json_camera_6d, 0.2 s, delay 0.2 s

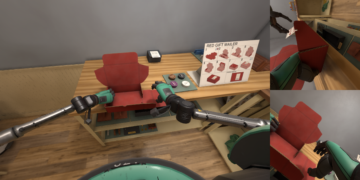R 116 23 557, -12 22 97, -21 -96 19, 58, tips 15 10 124, 21 83 125, 4 83 125, -12 84 122, -28 86 109. L -176 40 659, -14 -19 97, -99 5 -13, 3, tips 15 -38 123, 21 -56 123, 4 -56 125, -13 -55 122, -28 -57 109. Base. Head -9 47. Camera 547, 0 -67 -75
{"right": {"position": [0.116, 0.023, 0.557], "rotation": [-0.970, 0.183, -0.161, -0.213, -0.958, 0.192], "gripper": 0.058, "thumb": [0.015, 0.010, 0.124], "index": [0.021, 0.083, 0.125], "middle": [0.004, 0.083, 0.125], "ring": [-0.012, 0.084, 0.122], "little": [-0.028, 0.086, 0.109]}, "left": {"position": [-0.176, 0.040, 0.659], "rotation": [0.025, 0.980, 0.197, -0.990, 0.052, -0.133], "gripper": 0.003, "thumb": [0.015, -0.038, 0.123], "index": [0.021, -0.056, 0.123], "middle": [0.004, -0.056, 0.125], "ring": [-0.013, -0.055, 0.122], "little": [-0.028, -0.057, 0.109]}, "base": [0.000, 0.000, 0.000], "head": [-0.151, 0.821]}

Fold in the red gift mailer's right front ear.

{"right": {"position": [0.110, 0.034, 0.561], "rotation": [-0.970, 0.184, -0.161, -0.214, -0.958, 0.194], "gripper": 0.058, "thumb": [0.015, 0.010, 0.124], "index": [0.021, 0.084, 0.125], "middle": [0.004, 0.083, 0.125], "ring": [-0.012, 0.084, 0.122], "little": [-0.028, 0.086, 0.109]}, "left": {"position": [-0.179, 0.044, 0.667], "rotation": [0.021, 0.972, 0.235, -0.990, 0.054, -0.133], "gripper": 0.000, "thumb": [0.021, -0.075, 0.101], "index": [0.020, -0.042, 0.117], "middle": [0.005, -0.044, 0.119], "ring": [-0.012, -0.049, 0.120], "little": [-0.028, -0.057, 0.109]}, "base": [0.000, 0.000, 0.000], "head": [-0.151, 0.820]}
